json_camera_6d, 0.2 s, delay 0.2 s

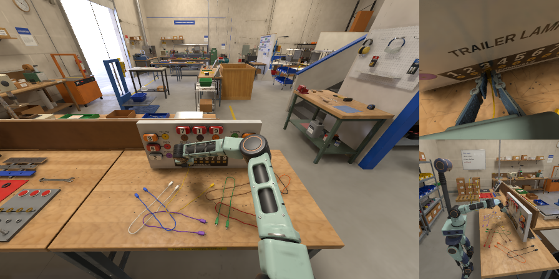R -138 156 929, 1 34 94, 100 -2 0, 13. Base. Head 0 34. Camera 728, 0 -83 -56
{"arm": {"position": [-0.138, 0.156, 0.929], "rotation": [-0.016, -0.940, 0.340, 1.000, -0.018, -0.003], "gripper": 0.013}, "base": [0.000, 0.000, 0.000], "head": [0.000, 0.595]}

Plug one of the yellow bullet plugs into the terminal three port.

{"arm": {"position": [-0.137, 0.157, 0.928], "rotation": [-0.016, -0.940, 0.340, 1.000, -0.018, -0.003], "gripper": 0.033}, "base": [0.000, 0.000, 0.000], "head": [-0.001, 0.595]}
